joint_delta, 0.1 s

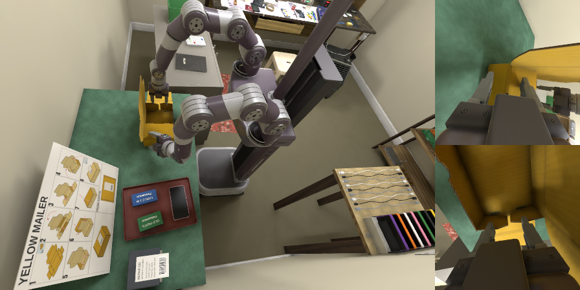R joints -6 48 25 83 -1 23 -82, 479 -147 79, 1 -1 -100, 100 -1 1, 59. L joints 8 55 35 91 -53 -58 62, 508 97 84, 59 -61 -54, 1 -66 75, 59. Torso joints 777. Base. Camera 429 593 946, -24 -47 -85, -97 11 21

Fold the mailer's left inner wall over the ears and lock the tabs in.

R501507507500506484495499 L433451508523609584429489 T499 B500500500
